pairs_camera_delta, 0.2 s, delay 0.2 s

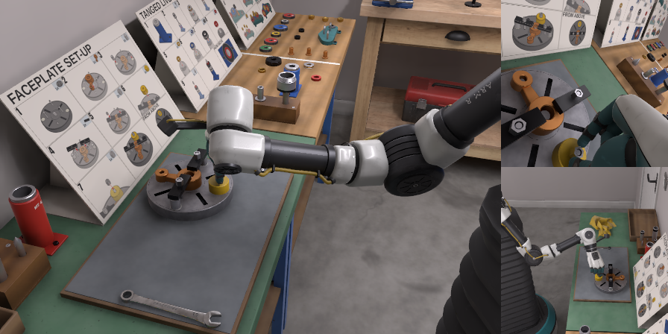R -63 12 931, 1 81 58, -17 -58 80, 5, tips 16 33 125, 16 61 125, 7 45 62, -10 43 56, -22 42 51. Base. Camera 633, 0 -81 -58

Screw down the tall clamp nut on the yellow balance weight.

position x=+1 y=-1 z=+1 rotation rx=-0.2 ry=-44.0 rz=-31.4 grip=+3 thumb thumb_x=+0 thumb_y=-3 thumb_z=+0 index index_x=-1 index_y=+2 index_z=+0 middle middle_x=+0 middle_y=-2 middle_z=+3 ring ring_x=+0 ring_y=-1 ring_z=+2 little little_x=+0 little_y=+0 little_z=+2 | base forward=+0 left=+0 turn_left=+0.0
